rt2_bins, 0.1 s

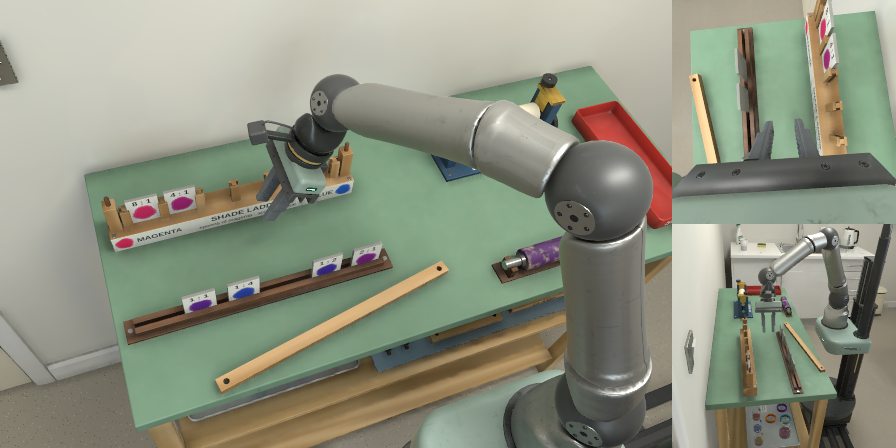R 484 346 137, 0 44 -90, 100 1 0, 28. Base. Camera -55 508 940, 49 -26 -83, -34 -94 10

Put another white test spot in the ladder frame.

0 121 112 126 128 128 129 190 128 128 128
